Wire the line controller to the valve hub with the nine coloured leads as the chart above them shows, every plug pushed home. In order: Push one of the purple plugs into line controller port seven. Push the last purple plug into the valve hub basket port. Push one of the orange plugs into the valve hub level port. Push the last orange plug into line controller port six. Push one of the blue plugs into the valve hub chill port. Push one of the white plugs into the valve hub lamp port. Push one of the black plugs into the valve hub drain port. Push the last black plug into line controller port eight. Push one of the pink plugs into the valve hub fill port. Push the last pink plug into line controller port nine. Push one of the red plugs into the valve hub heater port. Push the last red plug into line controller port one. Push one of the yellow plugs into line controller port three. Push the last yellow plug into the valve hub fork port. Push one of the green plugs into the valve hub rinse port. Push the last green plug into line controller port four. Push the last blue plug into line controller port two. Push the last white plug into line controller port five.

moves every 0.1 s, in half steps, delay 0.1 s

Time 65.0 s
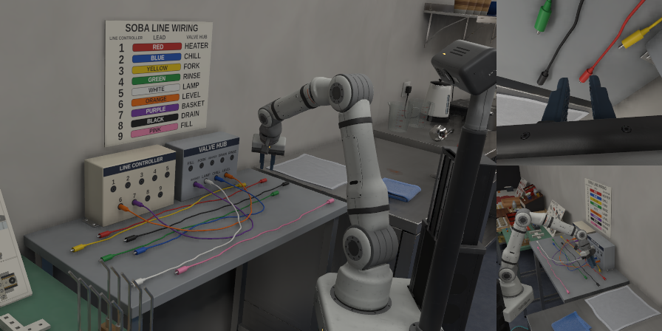C519 R531648698507592539401500517023e571558600

R557506545502538499500
R557512545502538499500
R556520541500538500500
R548534535500538500500
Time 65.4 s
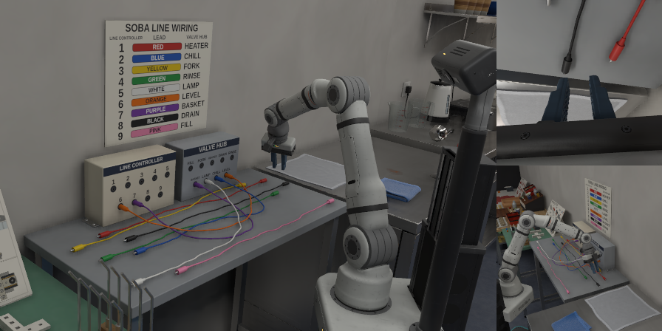C519 R543650707517592536410500544023e571561608

R536544526500536500500
R518544514501532498500
R508534506501528498500
R501518502500516500500
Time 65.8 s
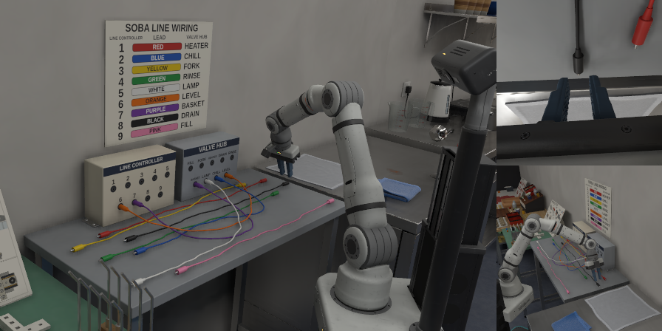C519 R548659710526591531423500564023e568566615

hold
hold
R499500498
R499502498
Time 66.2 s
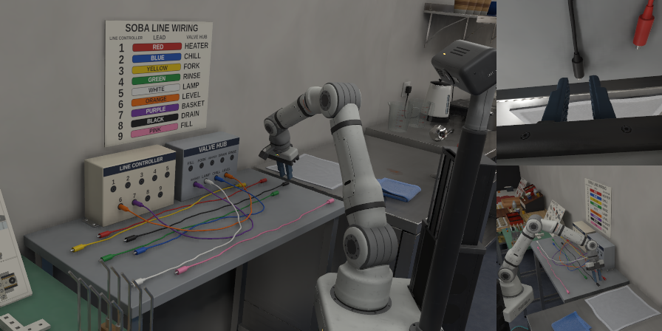C519 R548660711527591530424500566023e568566616

R499512498
R500524500
R500530500
R500528500
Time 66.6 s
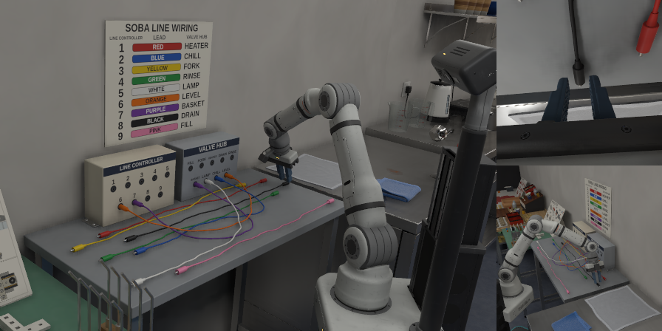C519 R548664710527591530424500565023e567567617

R499520498
R500512500
hold
hold
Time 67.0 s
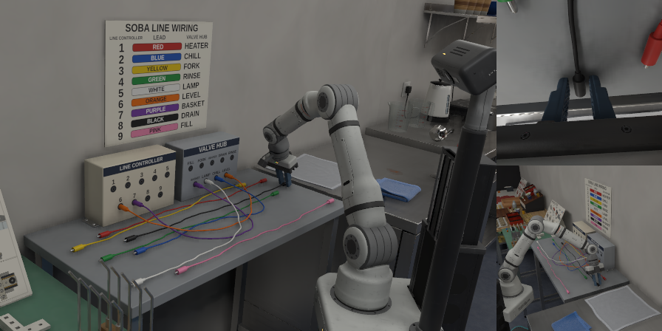C519 R548667710527591530424500565023e567568618

R500500500500498500477
hold
hold
hold
hold
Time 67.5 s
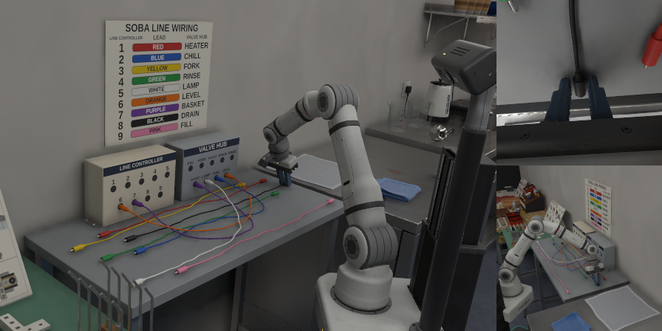C519 R548667710526591531424500565013e567568618

hold
hold
hold
R497484497500490500500
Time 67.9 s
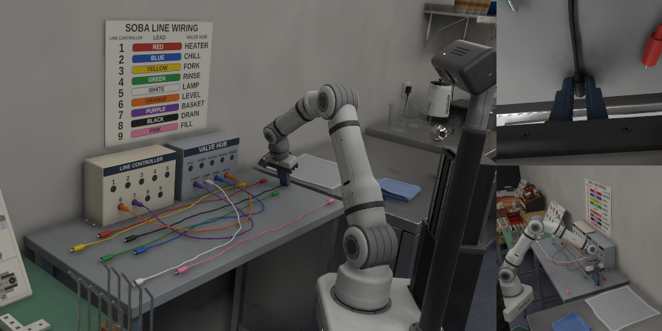C519 R548667710526591531424500565012e567568618

R496466493500478500500
R490450486500470500500
R482446478500466500500
R474448470500462500500
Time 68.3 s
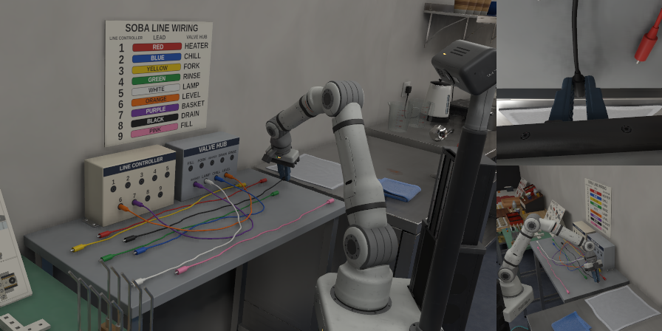C519 R546658708520591535413500549012e570563611

R470450462500462500500
R466458457500462500500
R463462454500462500500
R463466452500462500500
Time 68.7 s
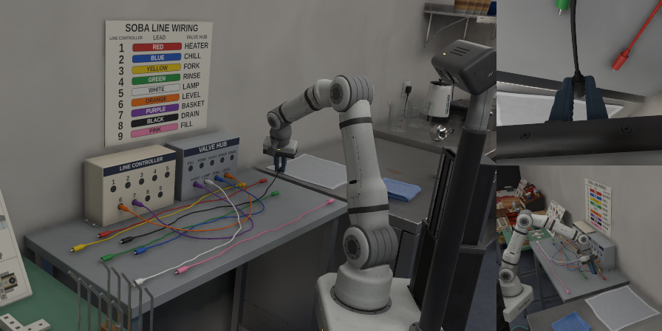C519 R539649699510591540403500523012e573557600

R460470450498464501500
R458476451498462501500
R458478451500462500500
R458480449500462500500
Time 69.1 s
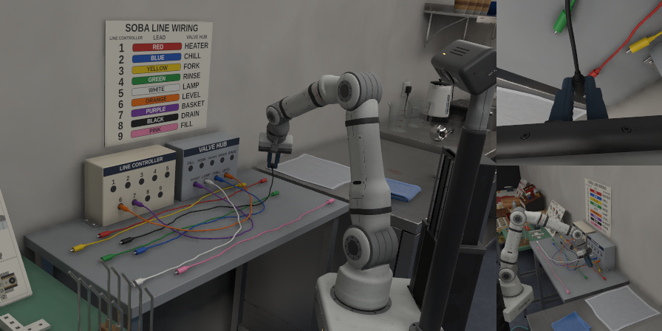C519 R530643689498591541400500495012e576554591

R456480449500462500500
R454486450498462501500
R452488451498462501500
R447492456498462501500
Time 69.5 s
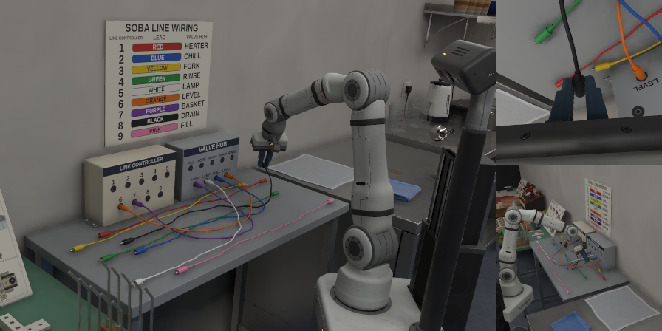C519 R519640677486591538406500465012e578552584

R443494463500462500500
R439498479500464500500
R434502492500464500500
R437508510498462501500
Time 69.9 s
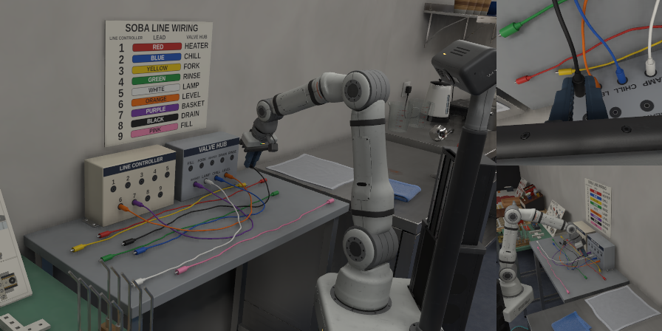C519 R508639673478592534417501444012e576552585

R443508521499462502500
R459506525501466502500
R472504520501472502500
R487502512500484500500
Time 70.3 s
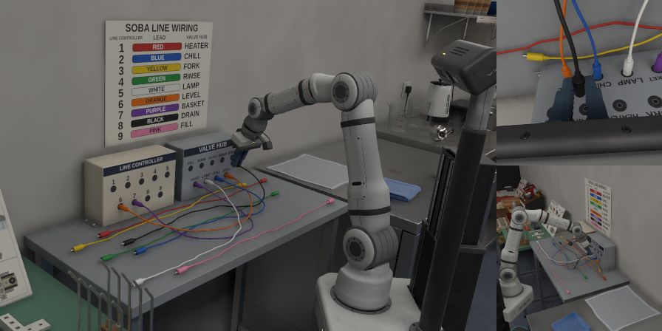C519 R498641678469592526434500425012e571555592

hold
hold
hold
R489500507
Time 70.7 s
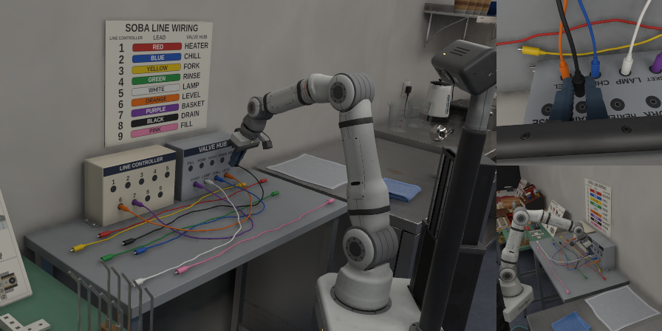C519 R498641678469592526435500424012e570555593

R479500516502500501500
R476500519
R479498516
R483498515
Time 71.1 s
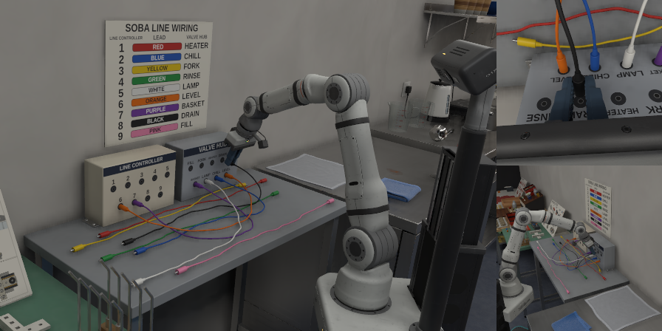C519 R494641681469591527435500424012e567557596

R482500517
R482500517
R479500516
R481500515
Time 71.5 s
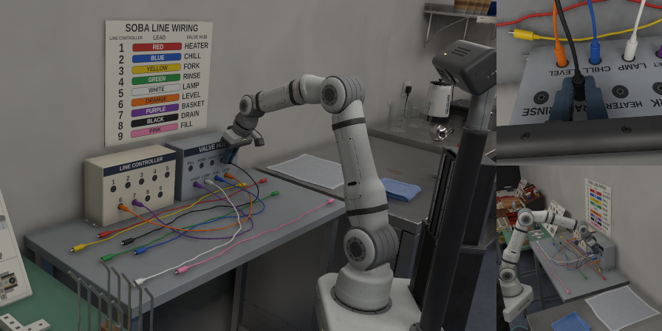C519 R491641684470592526435500424012e565559599

hold
R491500506
R495500503
hold
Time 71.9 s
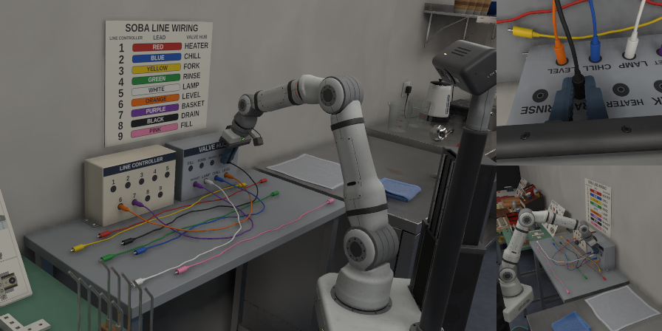C519 R491641684470592526435500424012e565559599

hold
hold
R496500501501500502510
R498500501
hold
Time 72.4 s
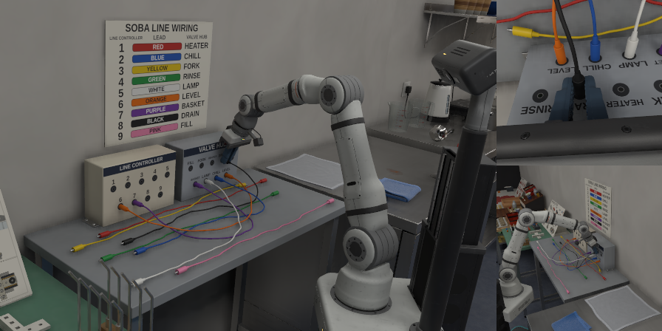C519 R491641684469591526435500424014e565559599

R499496496
R506478482
R505458464500498500500
R493456434500490500500
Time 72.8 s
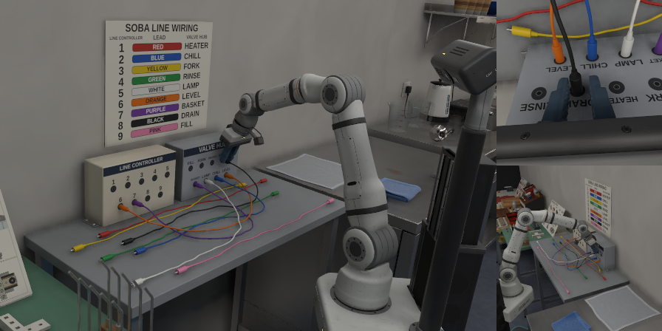C519 R492637680469591526435500424022e567557595

R475466411500478500500
R464480400500470500500
R455490398500464500500
R450502395500462500500
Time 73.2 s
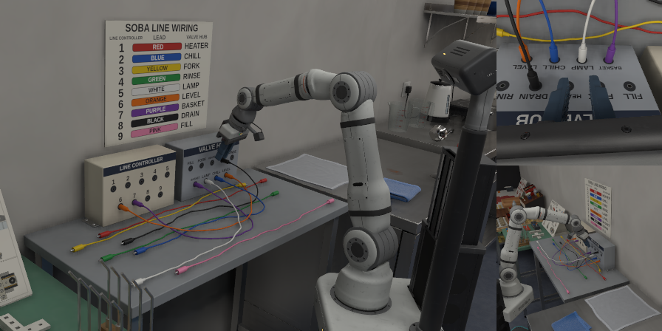C519 R485632661464591520451500413022e571553586

R446506396500462500500
R445508399498462501500
R443508399498460501500
R441510400498460501500
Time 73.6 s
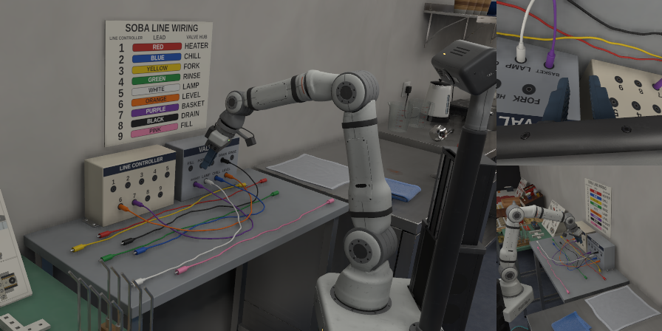C519 R473633639460591510477500403022e570553581

R439510400500462500500
R439510402500462500500
R437508403498462501500
R437508403498462501500
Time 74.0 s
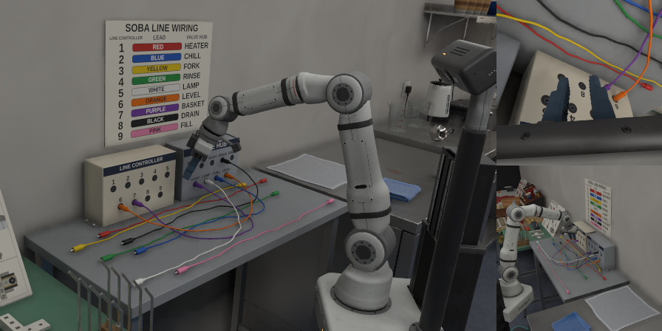C519 R461635618459591499505501400022e564554579

R436510405500462500500
R436510403500462500500
R436510405498462501500
R438512405498462501500
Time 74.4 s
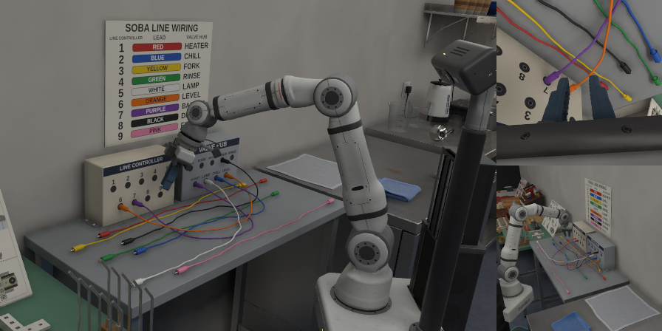C519 R447637598462591488532500405022e555557577

R440514404498462501500
R442528405500460500500
R447546415500462500500
R458568434498462501500
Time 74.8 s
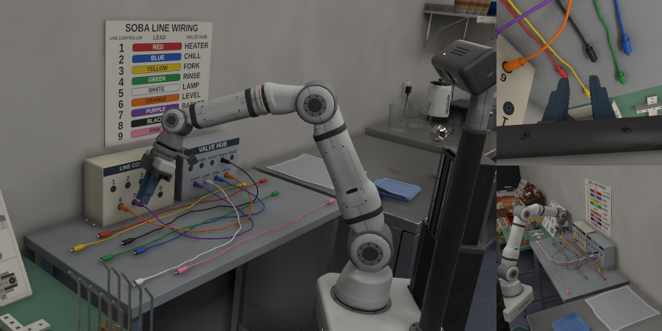C519 R434645577468592476559500420022e543562575

R472582458498462501500
R486576479498466501500
R496558491500474500500
R499530498501484502500
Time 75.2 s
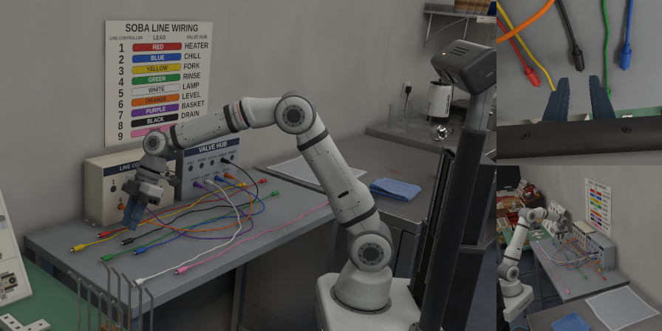C519 R431658573474591470575500434022e532569575

hold
hold
hold
R502512501
R502524501
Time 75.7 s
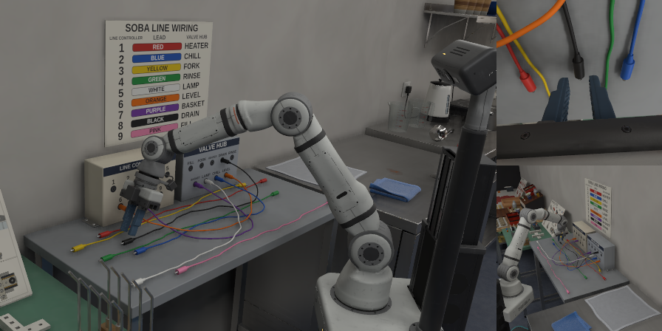C519 R431660573474591469577500436022e532570576

R501530502
R498526501
R500518500
R500512500
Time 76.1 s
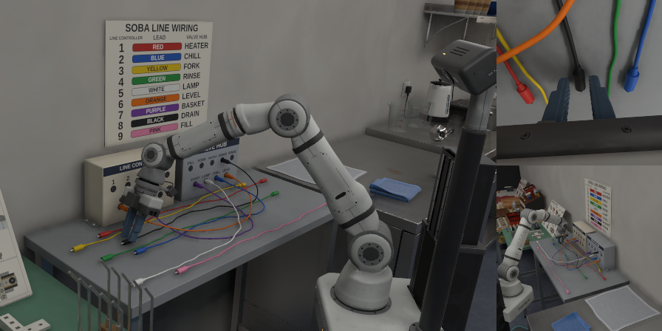C519 R431666573474591469577500436022e530571576

hold
hold
R500500500500500500477
hold
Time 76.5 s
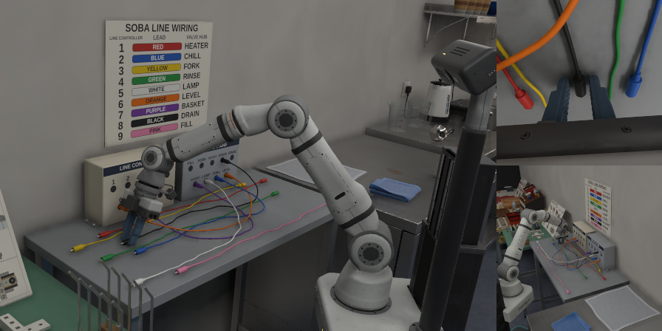C519 R431667573474591469577500436022e530571576

hold
hold
hold
hold
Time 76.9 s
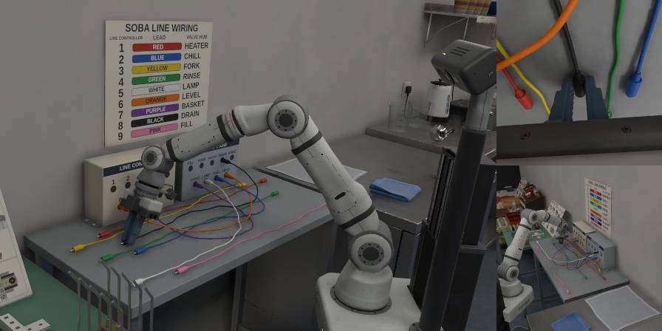C519 R431667573474591469577500436013e530571576

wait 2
R502484499500512500500
R502466501500522500500
R505448503500530500500
R506440507500536500500
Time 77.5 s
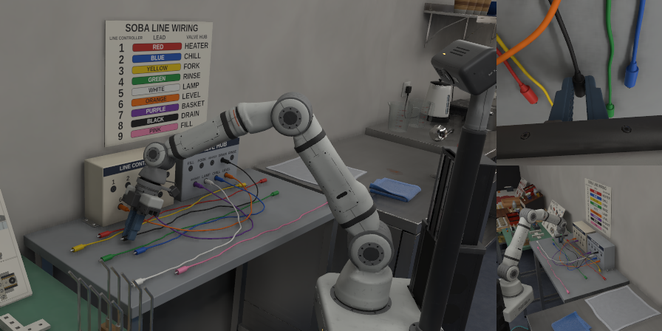C519 R432659573469591474565500424013e534568575

R509438512500538500500
R517438518500538500500
R521442526500538500500
R525448533500538500500
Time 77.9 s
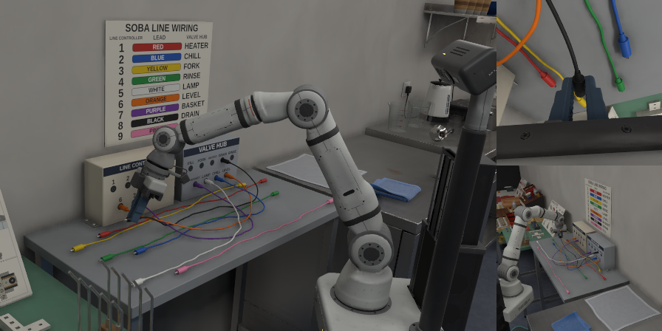C519 R435648577463591482544500410013e543562573

R531458539500538500500
R535466547500538500500
R536472551500538500500
R534480553500538500500
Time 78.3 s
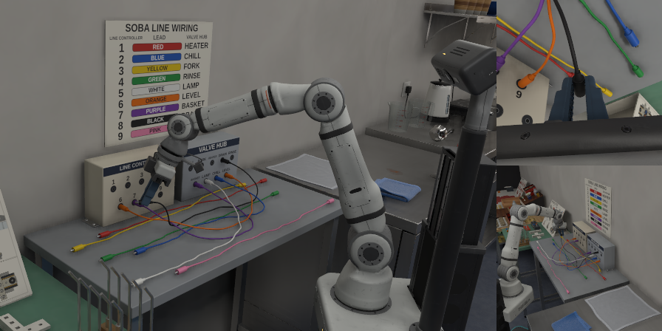C519 R442640586459591493518500402013e553557573

R533486555499538498500
R532488558499538498500
R526494561502538499500
R522502562502538499500
